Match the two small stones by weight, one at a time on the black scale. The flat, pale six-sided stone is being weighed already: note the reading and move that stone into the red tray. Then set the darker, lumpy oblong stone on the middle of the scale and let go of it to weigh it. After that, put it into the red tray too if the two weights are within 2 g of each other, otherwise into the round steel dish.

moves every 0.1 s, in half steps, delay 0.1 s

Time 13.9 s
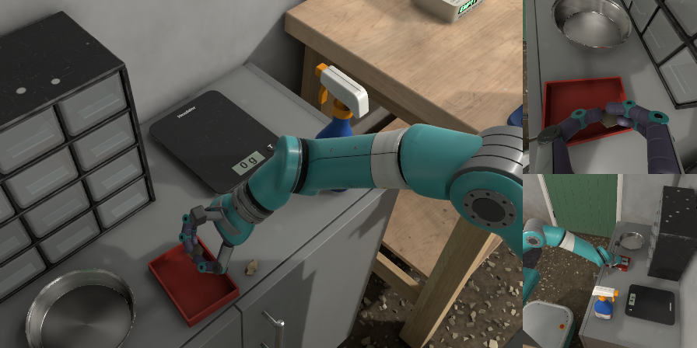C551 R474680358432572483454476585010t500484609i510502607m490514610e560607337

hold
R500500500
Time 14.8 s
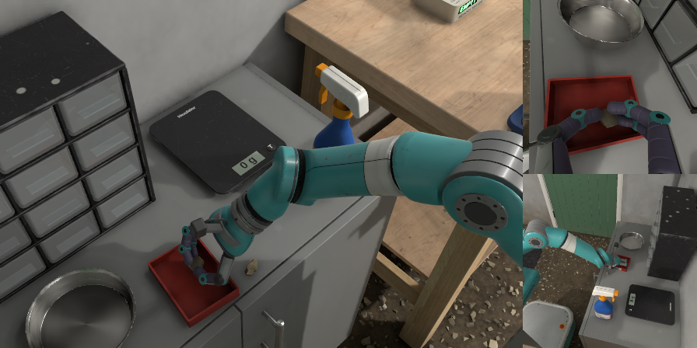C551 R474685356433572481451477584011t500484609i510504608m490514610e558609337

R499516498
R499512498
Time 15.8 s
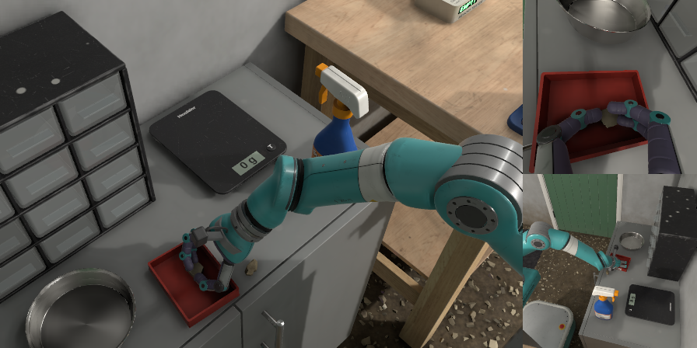C551 R473689356433572481451477584011t500484609i510504608m490514610e557611338

R500494500t500498500i500502500m500502500
R500490500t500496500i500504500m500503500
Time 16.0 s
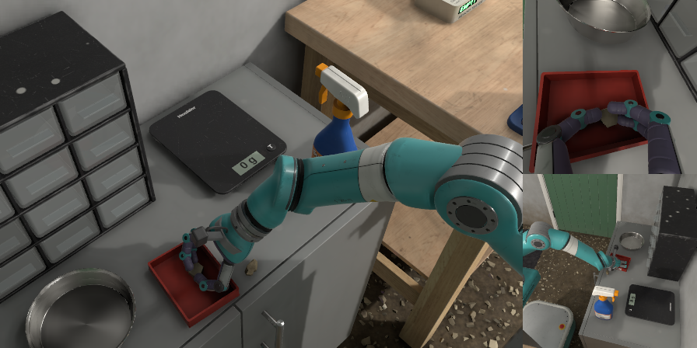C551 R473689356433572481451477584012t500483609i510504608m490514610e557611338

R507484503500498500500t500495499i500505500m500505499
R517478503500494500500t500490500i500517501m500511499
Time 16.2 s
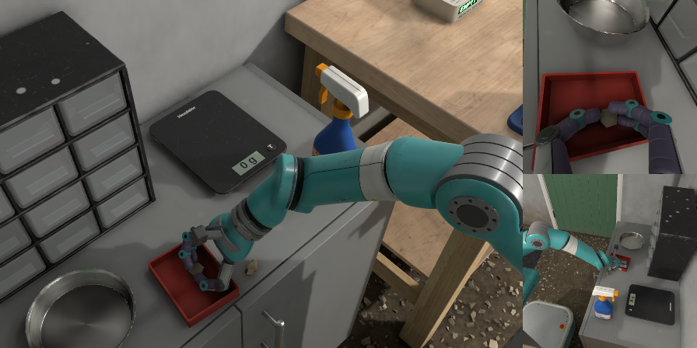C551 R473688356433572481451477584015t500482609i510506608m490516610e557610338

R527462501500484500500t500493500i500517501m500508499
R533454495502472499500t500496501
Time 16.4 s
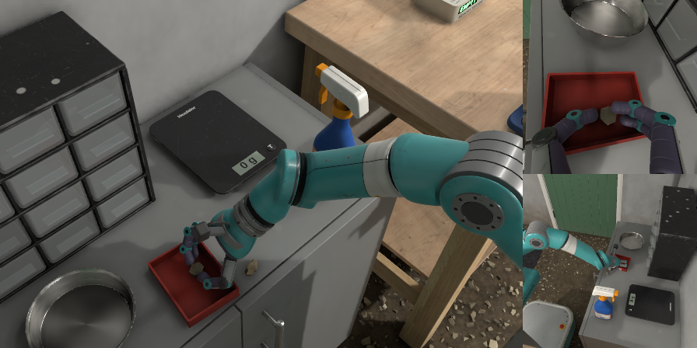C551 R475686357433572480450477583024t500478608i510511608m490520610e559609338

R534464480502456499500
R537484469503446498500t500501500
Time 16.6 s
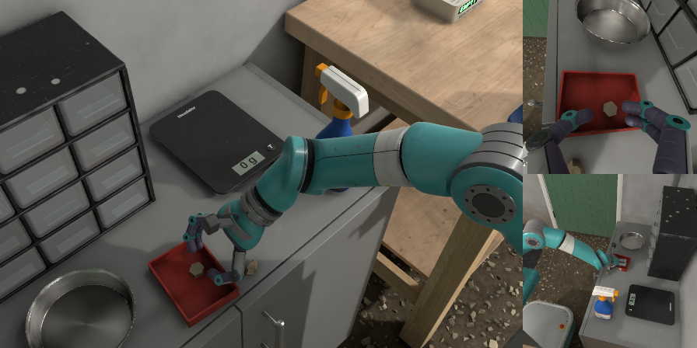C551 R478681356436572474443477578035t500474609i510522609m490524609e561606338

R547498488504442499500t500501499
R561506513503446501500
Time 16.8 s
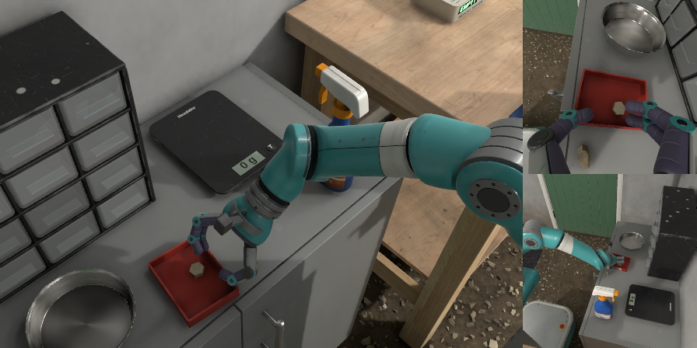C551 R482679353442573464429476566036t500474609i510524609m490525609e562606339

R564512528502454499500
R554518527502464499500
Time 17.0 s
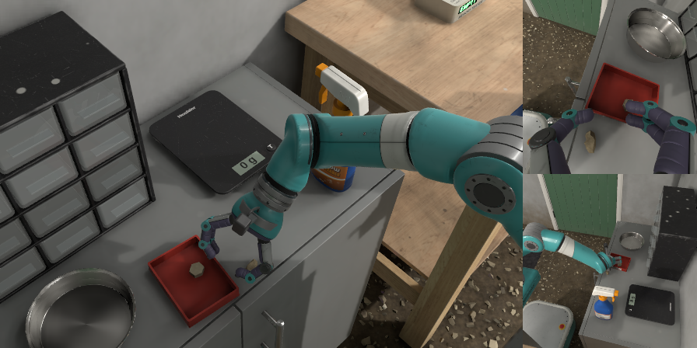C551 R488679354449573454418475551036t500474608i510524609m490525609e563608342

R537524519502474499500
R521526510499484498500
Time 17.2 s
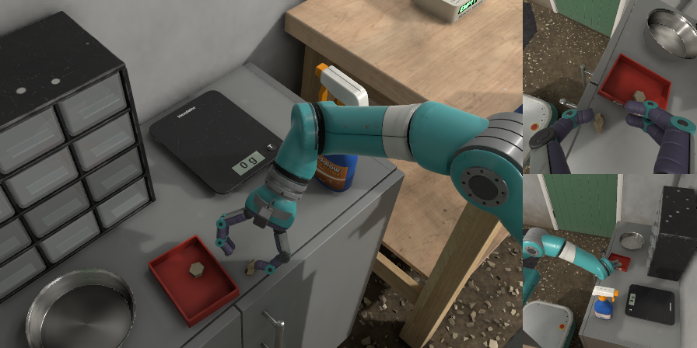C551 R494681356456574449411474539036t500474608i510524609m490525609e563611346

R509518503
R503508501500498500500
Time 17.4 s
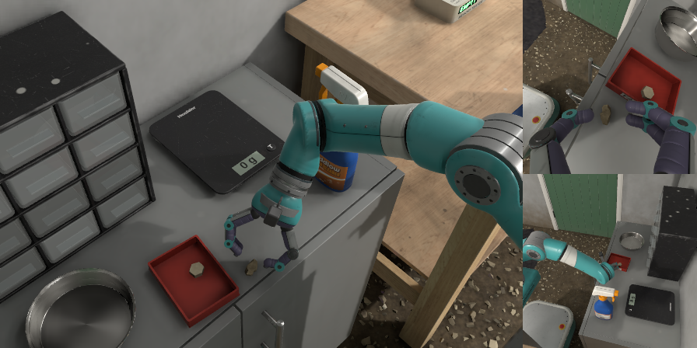C551 R497683358460574446409475533036t500474608i510524609m490525609e563613348

hold
hold
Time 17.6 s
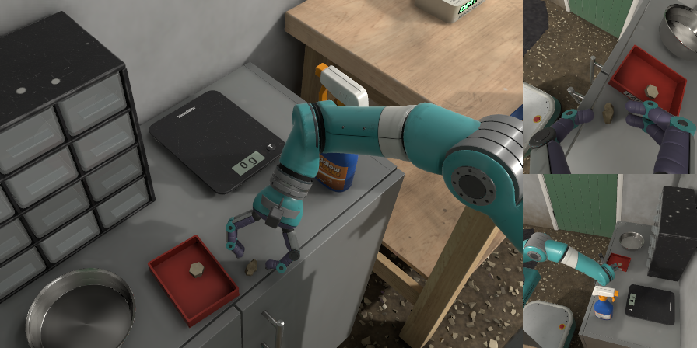C551 R497684358460574445409475532036t500474608i510524609m490525609e563614348

R494506499t500504500i500496500m500496500
R492512498t500505500m500495500
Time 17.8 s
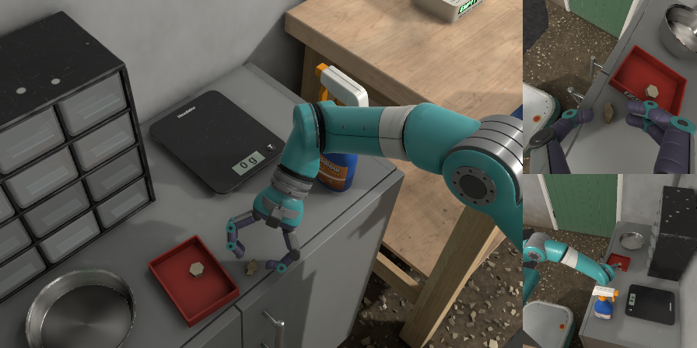C551 R497684358460574446409475532036t500474608i510524609m490525609e563614348

R492514498502498499500t500501500i500500501m500499500
R494514499t500502499i500499499m500499499
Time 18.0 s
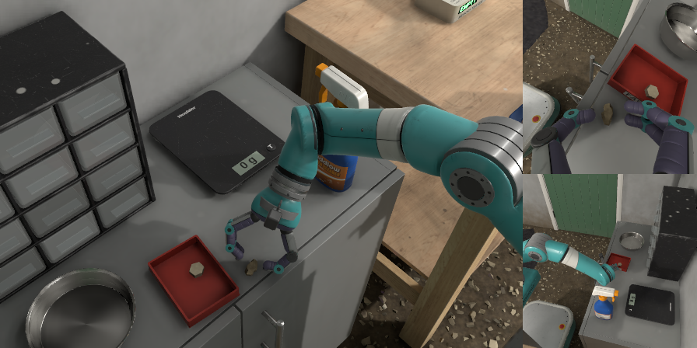C551 R496686358460574446409475532031t500477608i510522609m490522609e562615348

R496512498t500501500i500498500m500498500
R496512498t500499500i500498500m500498500
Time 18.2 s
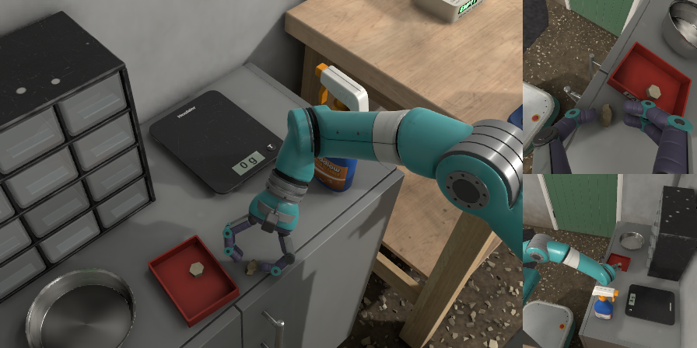C551 R496687357461574446408475531030t500478608i510522609m490522609e562616348

R499512498t500501499i500497499m500496499
R499510498t500501500i500499500m500499500
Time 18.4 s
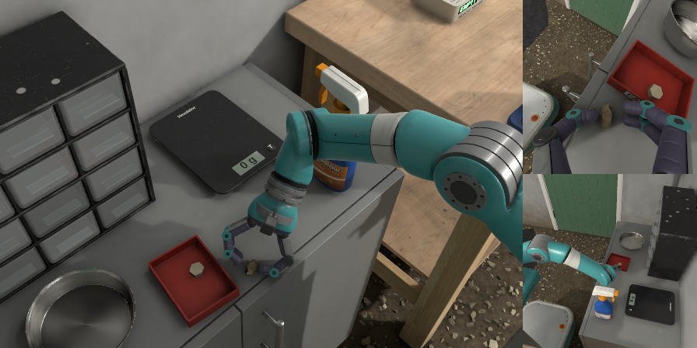C551 R495688357461575446408475531028t500478608i510520609m490521609e561617348

R500506500t500503499i500498499m500498499
Rt500500501i500500501m500500501
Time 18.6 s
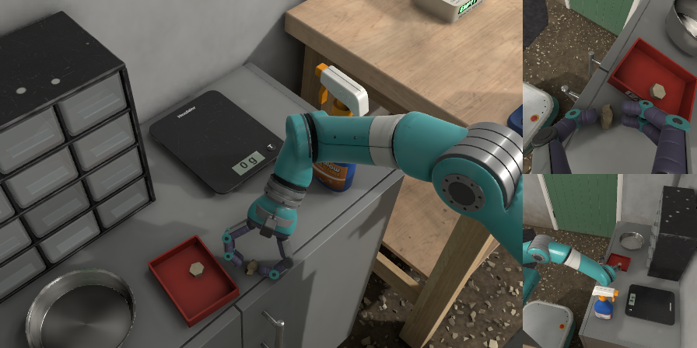C551 R495689357461574446408475531026t500479607i510519608m490519608e561617349

Rt500500501m500501501
Ri500501501
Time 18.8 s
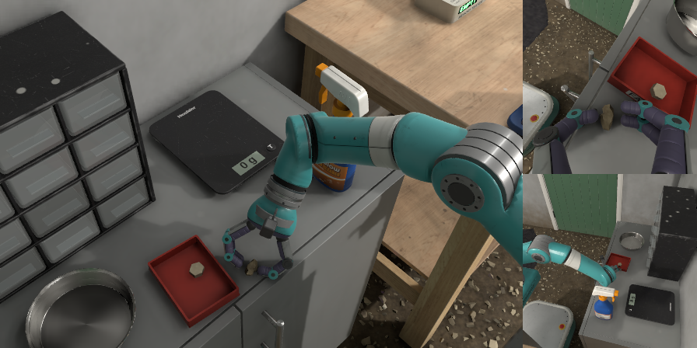C551 R495690357461575446408475531025t500480608i510519609m490519609e561617349

Rt500503501i500496500m500496500
R500502500t500505501i500495500m500495500
R500504500i500495500m500495500
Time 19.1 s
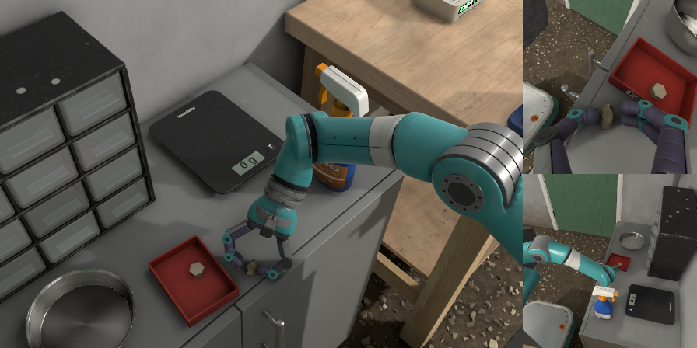C551 R495690357461575446408475531022t500481608i510518609m490518609e561617349

Rt500503500i500495500m500495500
R499504498t500502500i500495500m500495500
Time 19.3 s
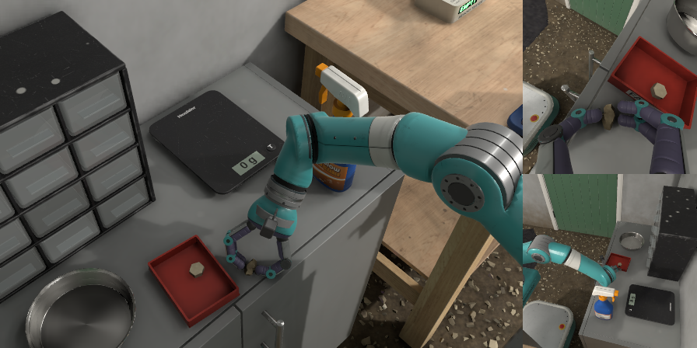C551 R496690357461575446408475531016t500484608i510515609m490515609e561617349

Rt500502500i500495500m500495500
Rt500503501i500495500m500495500
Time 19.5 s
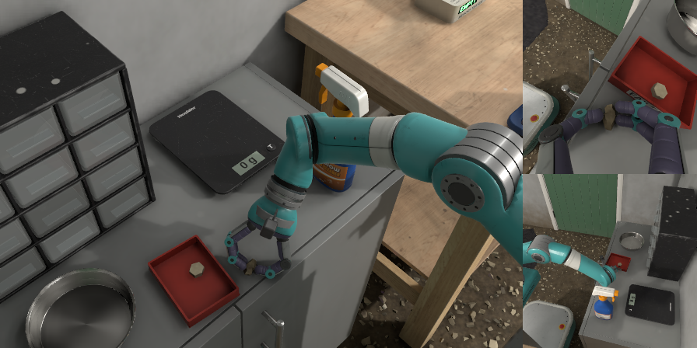C551 R496690357461575446408475531013t500485608i510512609m490512609e561617349

Rt500503500i500495500m500495500
R500504500t500498500i500495500m500499500
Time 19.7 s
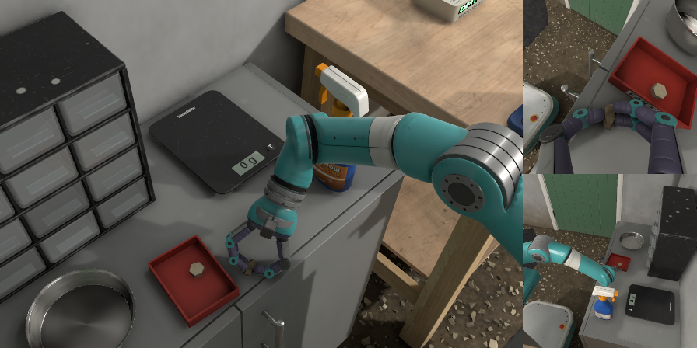C551 R495690357461575446408475531010t500486608i510509609m490512610e561617349

Ri500495500
Rt500502499i500500499m500498499
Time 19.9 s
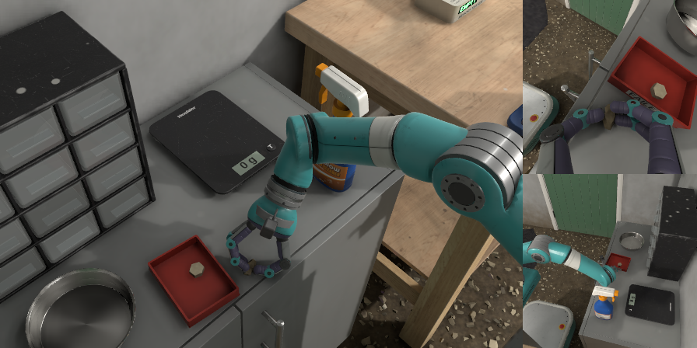C551 R495690357461575446408475531009t500486608i510506609m490512609e561617349

Rt500504499i500499499m500497499
Rt500506498i500499498m500495498
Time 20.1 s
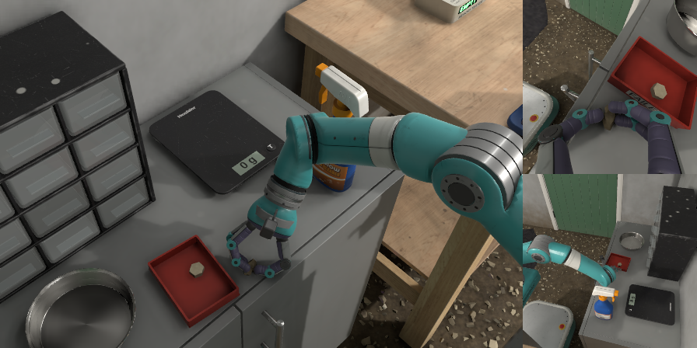C551 R495690357461575446408475531008t500486608i510505609m490512609e561617349

Rt500506497i500498498
Rm500493497
Ri500498499
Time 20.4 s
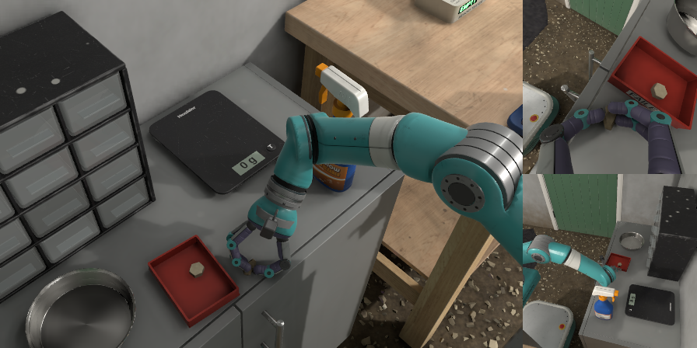C551 R495690357461575446408475531007t500487608i510504607m490512609e561617349

Rm500493498
R498500501i500499500
R498488504500506500500
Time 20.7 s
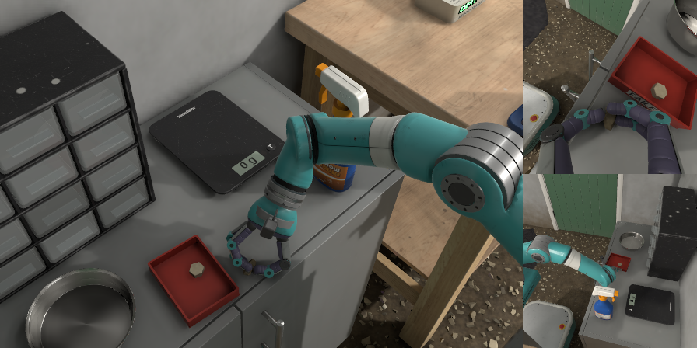C551 R495690357461575446408475531006t500487608i510503607m490512609e561617349

R491474508498512501500
R479458519498520501500t500503499i500501501m500494497
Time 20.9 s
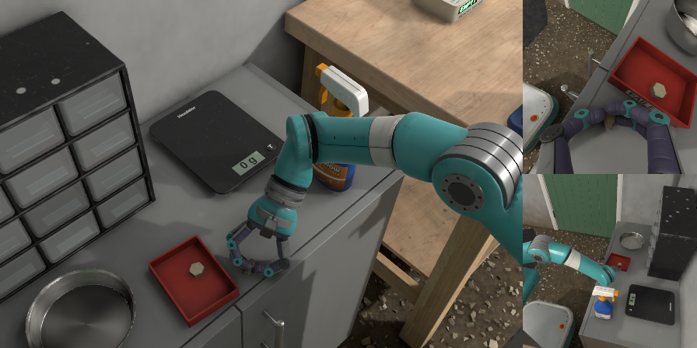C551 R495689357460575447409475533006t500487608i510503607m490512610e561617348

R462452533498530501500t500502499i500502501m500495497
R438454548499546503500
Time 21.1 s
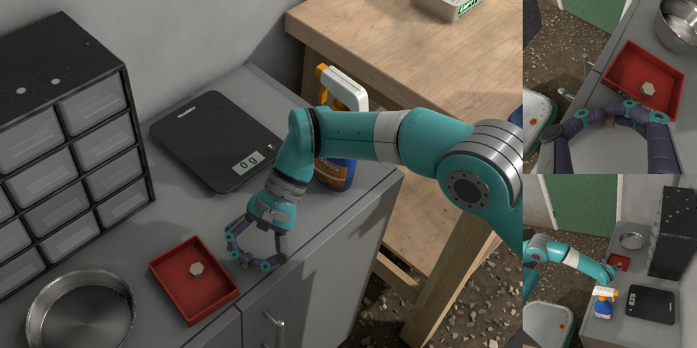C551 R493685359457574449411475539006t500487608i510503607m490512610e562615348

R426462558499558503500
R430470575499568503500t500503498m500494497
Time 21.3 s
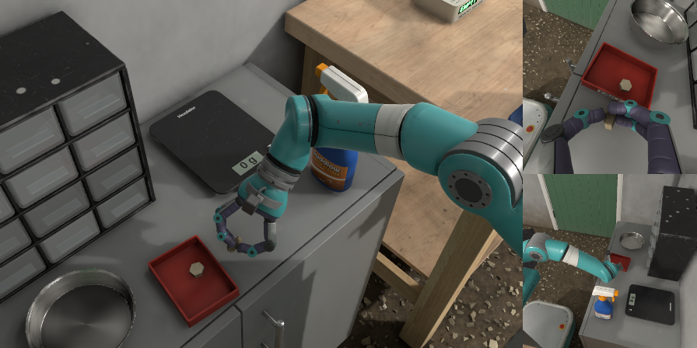C551 R487680364449574455418475551007t500487608i510504608m490512610e562615348

R443478588501574504500t500504498
R464482598501576504500i500499500
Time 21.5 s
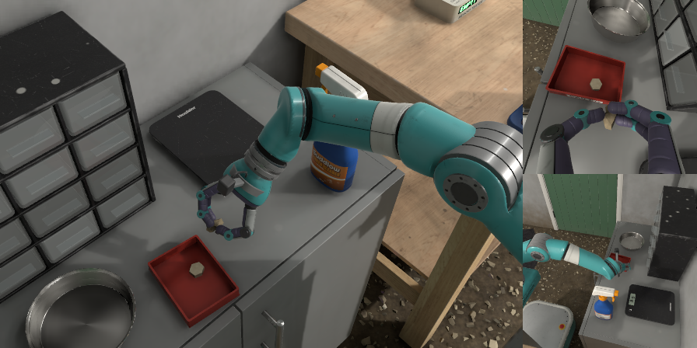C551 R480677371440573468432475569007t500487608i510505608m490512610e561616348

R482488603501578504500t500505497m500493496
R497492600501574504500i500498499
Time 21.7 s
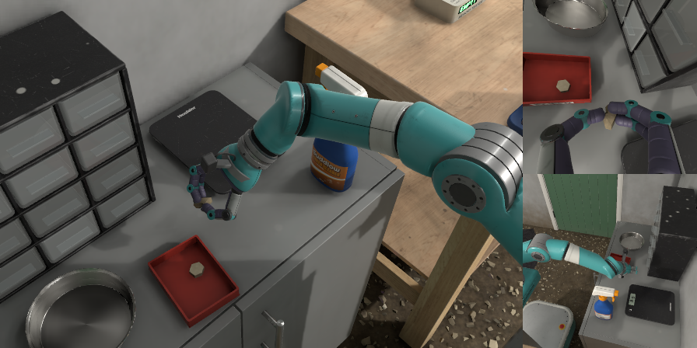C551 R475675381433573485453474584007t500487608i510505608m490512610e561617348

R504496593501568504500
R507498584502560503500t500506497m500492496
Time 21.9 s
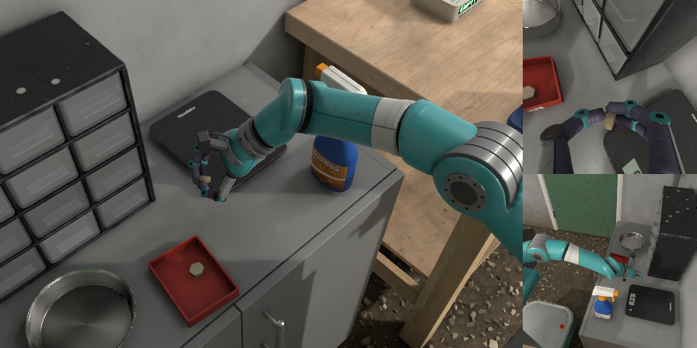C551 R474674392430572502477474594006t500487608i510504608m490512610e561616348

R509500575501552502500
R510504570501546502500
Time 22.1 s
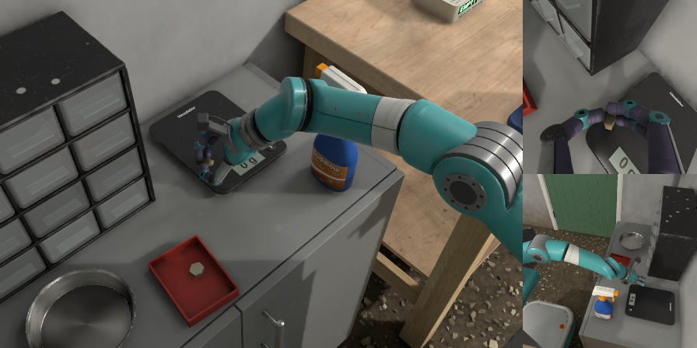C551 R475674401432571517497474597006t500487608i510503607m490512610e561617349

R511508567501544502500
R509516568501542502500
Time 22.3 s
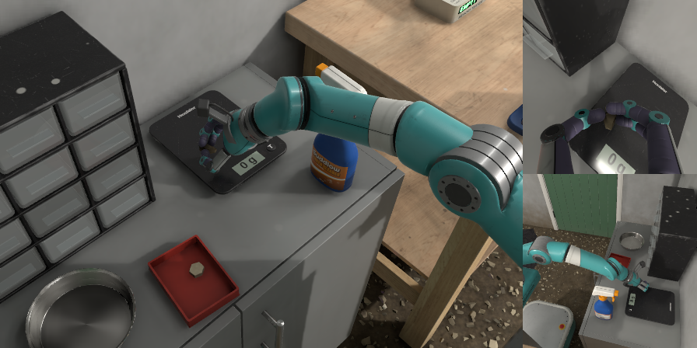C551 R476674409435570528513474596006t500487608i510503607m490512610e560619349

R508522567501538502500
R508532559501534502500
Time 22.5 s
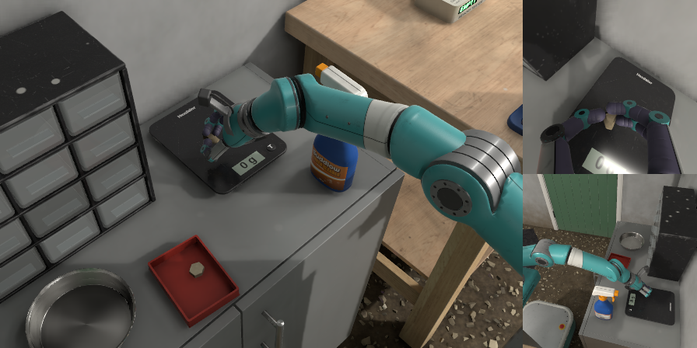C551 R477675416439570537527474593006t500487608i510503607m490512610e559624351

R506540546501528502500
R502540528500522500500
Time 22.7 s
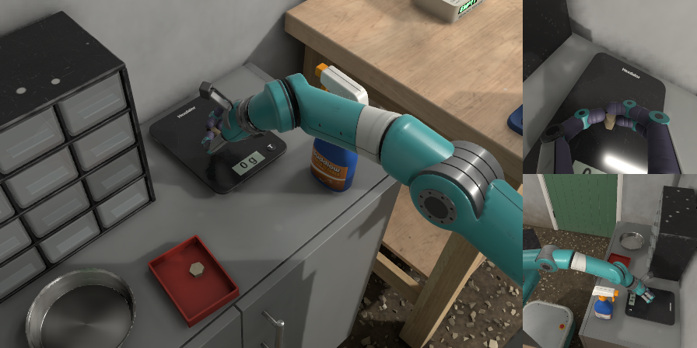C551 R478678422444570544538475589006t500487608i510503607m490512610e558631353

R498536516500516500500
R499522506t500504498i500501501m500493497
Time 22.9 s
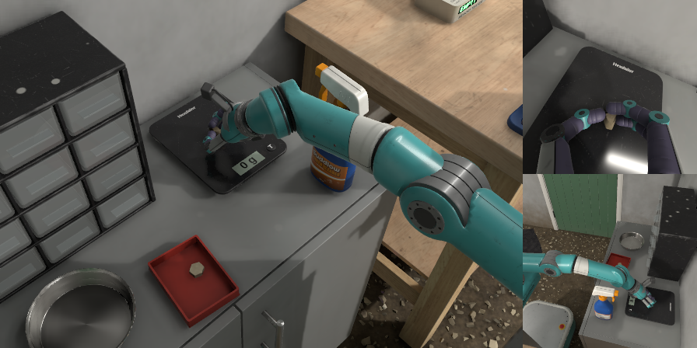C551 R478683426447570549546475585006t500487608i510503607m490512610e556638353

Rt500503499i500502501m500494497
hold
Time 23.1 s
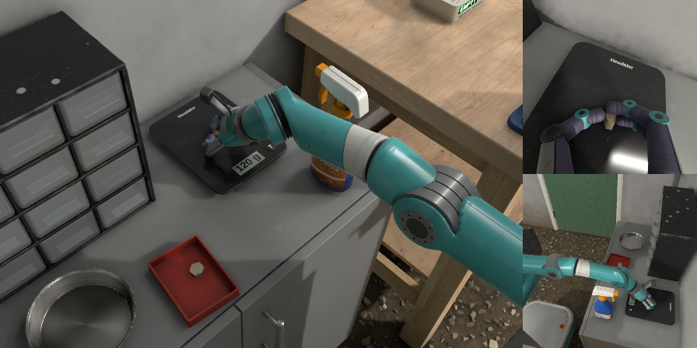C551 R478685426449570551549475584006t500487609i510503607m490512610e556642354

Rt500504498i500500501
Rt500503498i500499500m500495498
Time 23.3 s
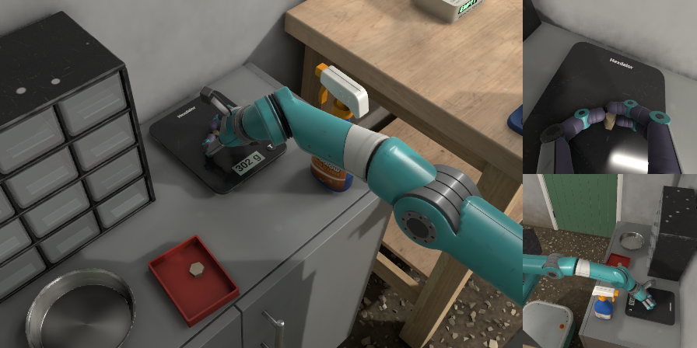C551 R478685426449570551549475584006t500487609i510504608m490512610e556641353

Rt500501500m500498500
R500500500t500499500i500501499m500501500
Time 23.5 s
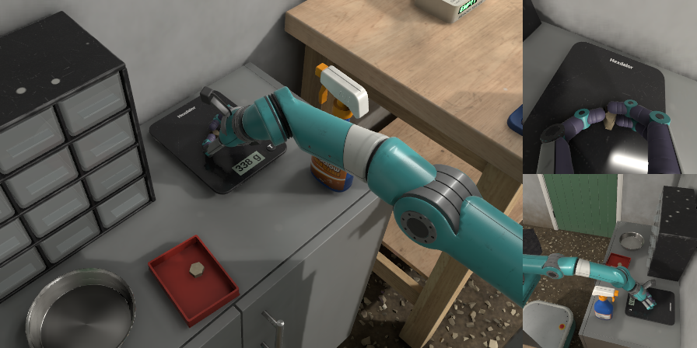C551 R478685426449570551549475584006t500487609i510504608m490512610e556641353

R500498500t500498500i500503500m500502500
R500494500t500496500i500504500m500504500
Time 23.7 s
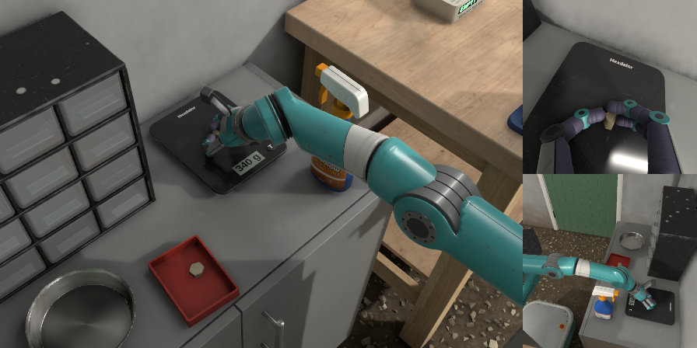C551 R478685426449570551549475584006t500487609i510503608m490512610e556641353

R500490500t500495500i500505500m500505500
R500490500t500493500i500513501m500508500
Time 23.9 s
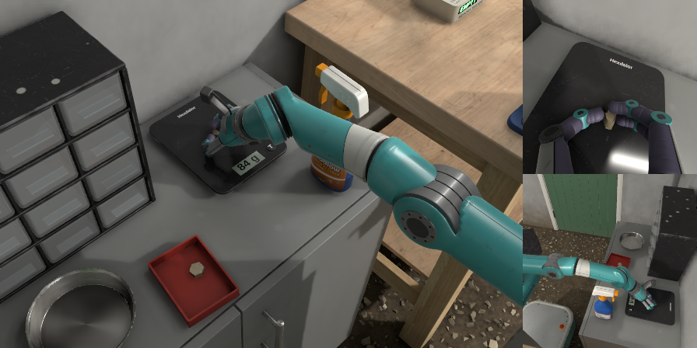C551 R478685426449570551549475584010t500485609i510506608m490514610e556641353

R499488498t500495499i500513501m500505499
R501486497i500510501
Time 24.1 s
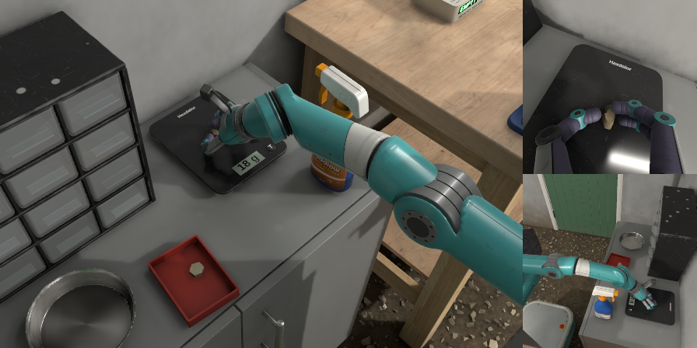C551 R478683426449570551549475584018t500482609i510510608m490517610e556641353

R502488496
R505490497
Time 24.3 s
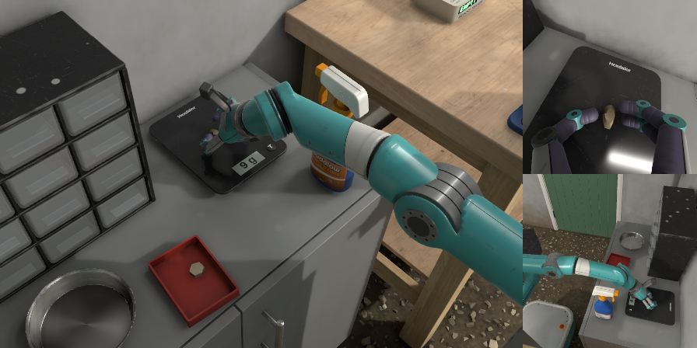C551 R478682426449570551548475584025t500479608i510518609m490520609e556640353

hold
hold
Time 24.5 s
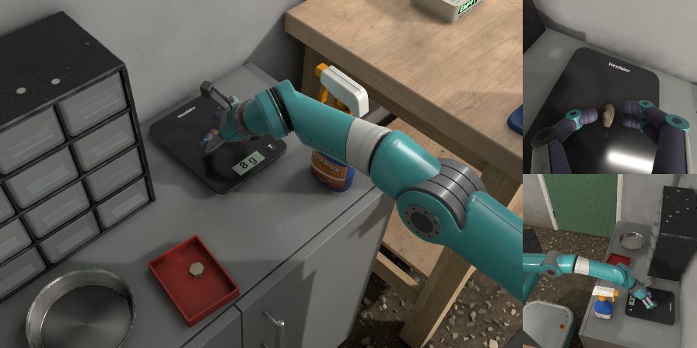C551 R479681426449570551548475584027t500479608i510519609m490520609e556637353

hold
R499506503
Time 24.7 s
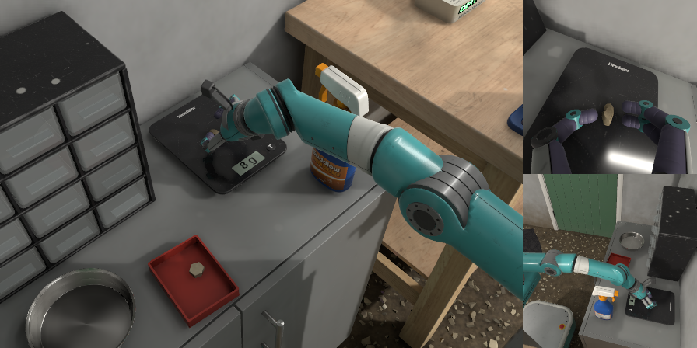C551 R479681426449570551548475584027t500478608i510520609m490520609e556636353

R501512504
R502516506
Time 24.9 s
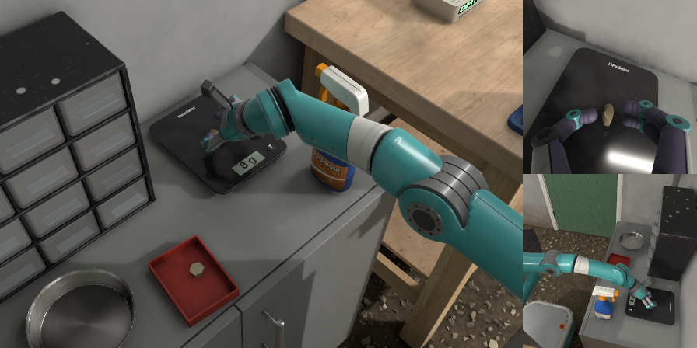C551 R479681426449570551548475584027t500478608i510520609m490520609e556637353

R499512506
R499512503
